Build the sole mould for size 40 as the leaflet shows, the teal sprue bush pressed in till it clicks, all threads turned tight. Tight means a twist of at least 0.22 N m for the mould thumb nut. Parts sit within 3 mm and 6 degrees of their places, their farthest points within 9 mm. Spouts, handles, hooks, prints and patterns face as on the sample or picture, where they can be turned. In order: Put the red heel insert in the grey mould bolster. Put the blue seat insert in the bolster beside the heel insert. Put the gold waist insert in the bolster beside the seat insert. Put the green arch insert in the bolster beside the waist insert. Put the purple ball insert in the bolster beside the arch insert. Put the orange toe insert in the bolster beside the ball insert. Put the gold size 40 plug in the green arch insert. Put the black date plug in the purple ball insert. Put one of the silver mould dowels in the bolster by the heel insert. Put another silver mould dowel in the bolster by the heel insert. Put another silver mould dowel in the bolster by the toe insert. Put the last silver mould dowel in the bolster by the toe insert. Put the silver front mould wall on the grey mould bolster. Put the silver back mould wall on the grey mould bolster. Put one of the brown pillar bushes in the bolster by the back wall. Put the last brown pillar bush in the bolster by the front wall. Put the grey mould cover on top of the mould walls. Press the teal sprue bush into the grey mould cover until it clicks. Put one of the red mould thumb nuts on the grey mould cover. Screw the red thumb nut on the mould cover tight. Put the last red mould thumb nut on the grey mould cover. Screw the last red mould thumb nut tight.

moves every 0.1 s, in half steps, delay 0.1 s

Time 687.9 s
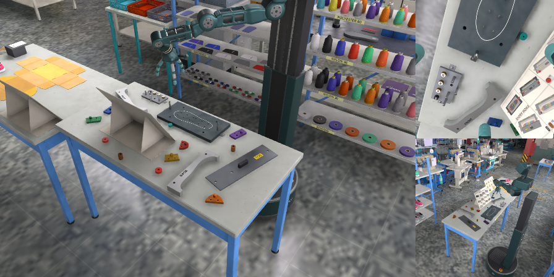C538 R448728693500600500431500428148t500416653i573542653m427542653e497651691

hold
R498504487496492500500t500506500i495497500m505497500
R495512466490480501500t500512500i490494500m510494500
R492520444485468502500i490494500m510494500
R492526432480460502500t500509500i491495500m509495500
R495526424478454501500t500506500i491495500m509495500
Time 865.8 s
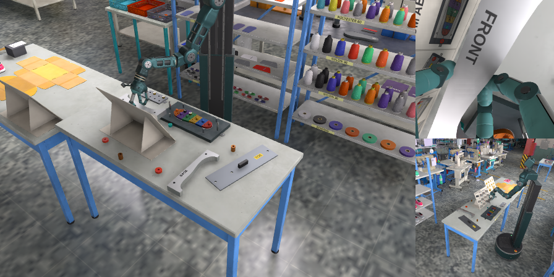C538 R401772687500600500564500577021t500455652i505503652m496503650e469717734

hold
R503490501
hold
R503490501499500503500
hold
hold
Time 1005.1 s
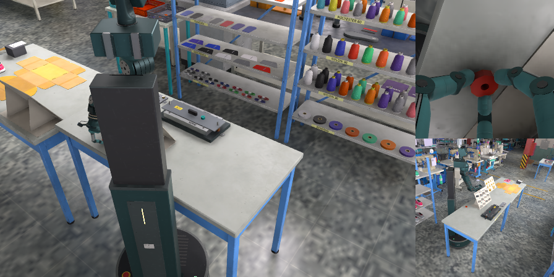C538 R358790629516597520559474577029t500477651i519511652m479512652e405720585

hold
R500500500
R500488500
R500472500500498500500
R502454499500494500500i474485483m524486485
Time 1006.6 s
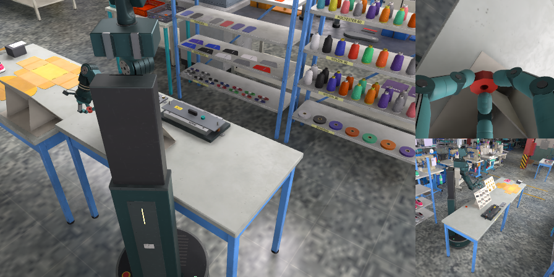C538 R341741640484590540552474581025t500478651i517510651m482510652e400715591

R488396556515498529500i475484484
R510404566516502526500i475484484
R525412576518502524500i475484484
R539420580519502521500i475483484m524485484
R546424582520502517500i475483484m524485484
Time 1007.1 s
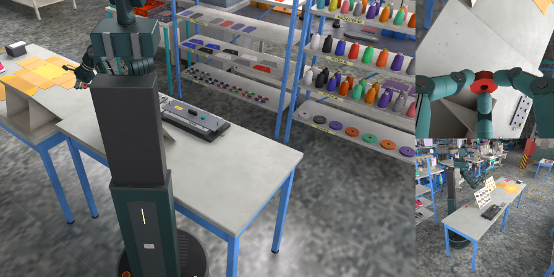C538 R341715658463577552558475578025t500478651i517510651m482510652e402709603

R551428583523500514500i476483484m524485484
R554430582526500509500i476483484m524485484
R562436579527502506500t500521489i476483484m523485483
R568438577530502503500i476483484m523485483
R575446575532502496500i476483484m523485483
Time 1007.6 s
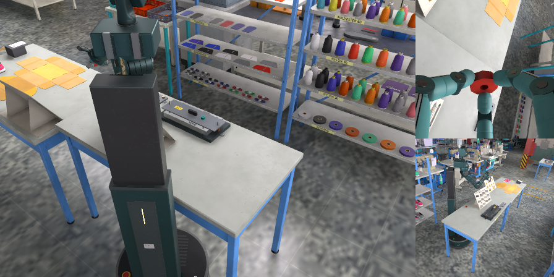C538 R356696679457560567561464571025t500478651i518510651m482510651e410704614

R582454571535504491500i476483484m523485483
R590462567539504484500i476483484m523485483
R595468565540504475500i476482484m523485483
R598472560542506466500i476482484m523485483
R603478556541506458500i476482484m523485483
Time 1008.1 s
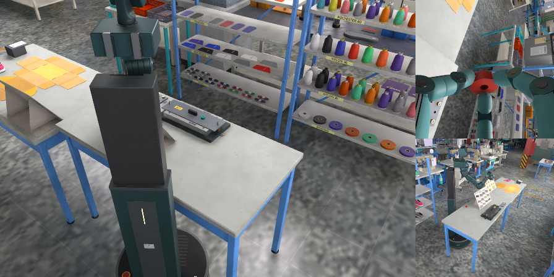C538 R379684698466539585555435552025t500478651i518510651m482510651e419702619

R607482549540506448500i477482484m523485483
R602486540535504443500i477482484m523485483
R565492522519504461500i477482484m523485483
R523498508i477482484m523485483
R500500500501502498500i477482484m523485483
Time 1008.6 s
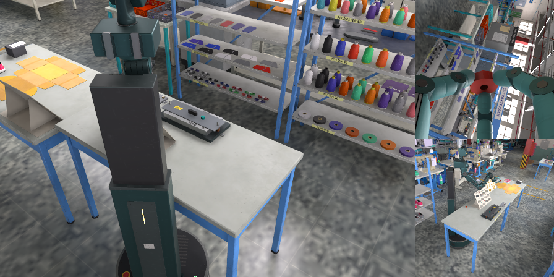C538 R402680709481524595525408529025t500478651i518510651m482510651e423702619

R496500499i477482484m523484483
R504500501503500495500i477481484m523484483
R547496511510502470500i477481484m523484483
R593496517515504441500i477481485m523484484
R619496514510504424500i477481485m523484484
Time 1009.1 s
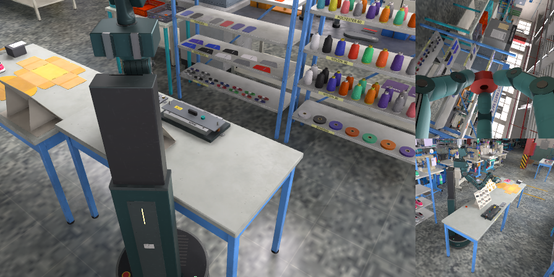C538 R408680710485522596511403524025t500478651i518510651m482510651e425703619

R623500504503504420500i477481485m523484484
R619504493493504423500i477481484m523484484
R618510483485506425500i477480484m523484484
R616510475479508431500i476480484m523485484
R615512467472510437500i477480484m523485484
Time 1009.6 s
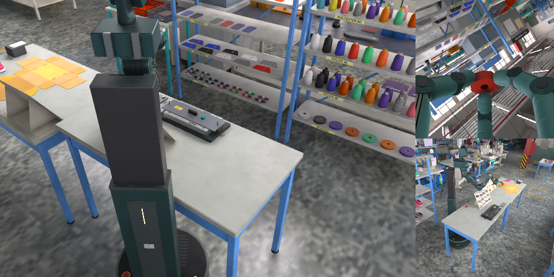C538 R440681709505529595447420528025t500478651i518510652m482510652e430703619

R613514459466510445500i477480483m523485484
R612516455463510455500i477480483m523485484
R611518451464510463500i477480483m523485484
R608520450463510469500t501521489i477480484m523485484
R606522449462508478500i477480484m523485484
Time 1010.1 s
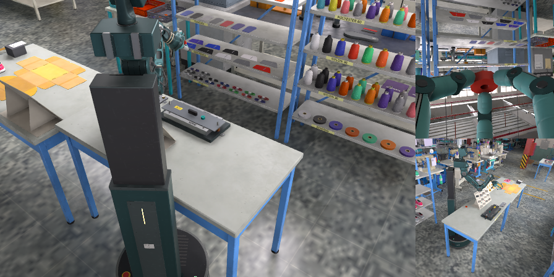C538 R470686697529550582424460551025t500478651i518510651m482510652e438703619

R606522449464506486500i477480484m523485484
R607524446466506492500i477480484m522485484
R606526444468506497500i477480484m522485484
R604526443471504502500i477480484m522485484
R601526442473502506500i477480484m522485484
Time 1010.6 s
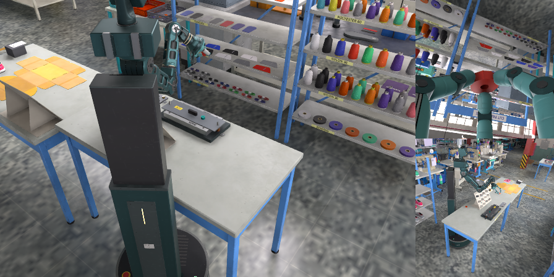C538 R499693683537570561424486563025t500478651i518510651m482510652e453701618

R600526438473502508500i477480484m522485485
R600526436476502511500i477480484m522485485
R597532435478502517500t501522489i477480484m522485485
R589542437480502523500t501522489i477480484m522485485
R560568444484500528500t501522489i477480484m522485485
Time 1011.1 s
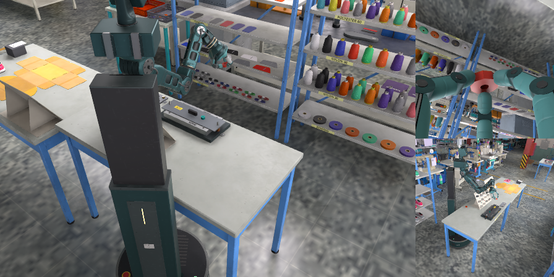C538 R525701665528586543426491566025t500478651i518510651m482510652e471697613

R530592453487498531500t501522489i477480484m522485485
R493606463487496531500t501522489i477479484m522485485
R466608471485494527500t501522489i477479484m522485485
R450606474483492526500t501522489i477479484m522485485
R445604471483490526500t501522489i477479484m522485485
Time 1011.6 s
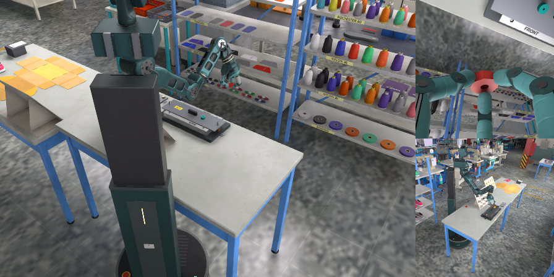C538 R526727654502595531427480566025t500478651i518510651m482510652e473703604

R444602467483492526500t501522489i477479484m522485485
R448600466483494526500t501522489i477479484m522485485
R466598477489490518500i477479484m522485485
R486594490494486508500i477479484m522485485
R497576497498488501500i477479484m522485485
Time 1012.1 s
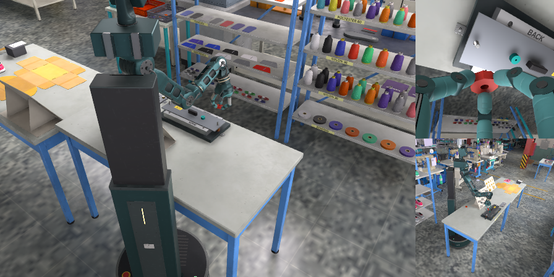C538 R513754647480597517426474562025t500478651i518510651m482510652e469709599

R500550500499492498500i477479484m522485485
R500524500i477479484m522485485
R500508500t501522488i477479483m522485485
Rt501522488i477479483m521485485
R500498500t501522488i477479483m521485485
